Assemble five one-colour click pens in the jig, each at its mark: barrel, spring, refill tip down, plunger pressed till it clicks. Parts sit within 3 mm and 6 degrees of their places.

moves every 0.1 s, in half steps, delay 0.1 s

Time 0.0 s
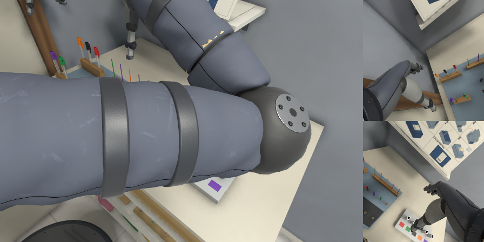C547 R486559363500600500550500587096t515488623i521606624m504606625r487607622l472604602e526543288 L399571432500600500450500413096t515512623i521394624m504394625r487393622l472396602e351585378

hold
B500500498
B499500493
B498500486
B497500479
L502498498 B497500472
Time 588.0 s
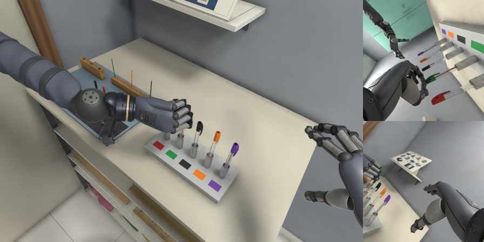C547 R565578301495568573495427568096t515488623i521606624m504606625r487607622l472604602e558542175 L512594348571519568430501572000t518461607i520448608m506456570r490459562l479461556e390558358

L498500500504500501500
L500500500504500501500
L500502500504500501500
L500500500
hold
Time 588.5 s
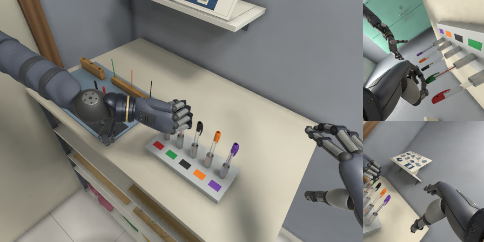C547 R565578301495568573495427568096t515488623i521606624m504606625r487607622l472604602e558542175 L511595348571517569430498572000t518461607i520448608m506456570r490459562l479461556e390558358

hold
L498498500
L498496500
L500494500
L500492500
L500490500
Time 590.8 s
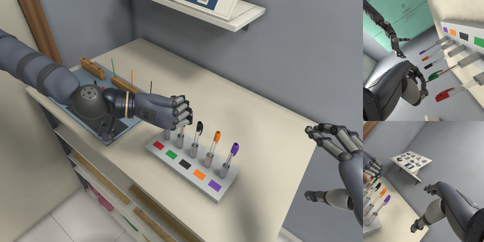C547 R565578301495568573495427568096t515488623i521606624m504606625r487607622l472604602e558542175 L511592348571518568430501572000t517461607i519448608m506455564r490457556l478458551e389557358

L500510500
L500508500
L500508500
L500506500
hold
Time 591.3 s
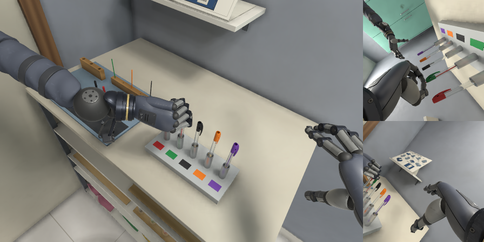C547 R565578301495568573495427568096t515488623i521606624m504606625r487607622l472604602e558542175 L512594348571518569430500572000t517461607i519448608m506455564r490457556l478458551e390558358

L500502500502500500500
hold
L498500500504500501500
L498500500505500503500i501504498
L500500500504500501500t500496498r499500501l501501501
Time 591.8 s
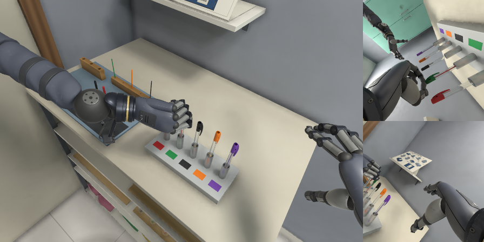C547 R565578301495568573495427568096t515488623i521606624m504606625r487607622l472604602e558542175 L511595348571516569430497572000t517461607i519448608m506455564r490457556l478458551e390558358

L500500500504500501500m500500501
L498500500504500501500r500500502
Lt500497498i500503498m500500502l500501501
Lm500500502r500501502
Ll500501502
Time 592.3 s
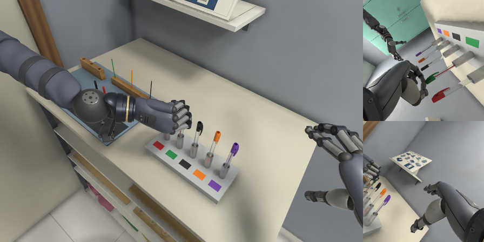C547 R565578301495568573495427568096t515488623i521606624m504606625r487607622l472604602e558542175 L511595348570515569430495572000t517461607i519448608m506455565r490457558l479459552e390557358

Lm500500502
hold
L500498500
L500496500e505490505
L500494500e505488505
L500490500e501490504
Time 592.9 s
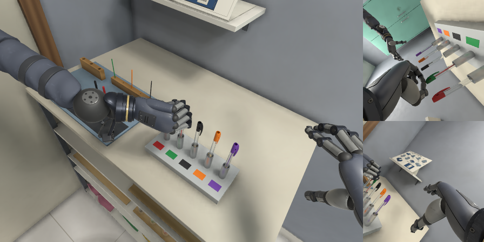C547 R565578301495568573495427568096t515488623i521606624m504606625r487607622l472604602e558542175 L511594348570515569430495572000t517461606i519448608m506456567r490459559l478460554e390557359

L500490498
L500488498
L500486500498500500500
L500484502
L500490500498500498500
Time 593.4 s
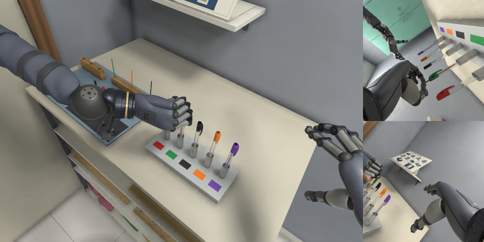C547 R565578301495568573495427568096t515488623i521606624m504606625r487607622l472604602e558542175 L511591348570516569430495572000t517461606i519448608m506456567r490459559l478460554e391554360

hold
hold
hold
L500502500504500501500
L500504500506500501500
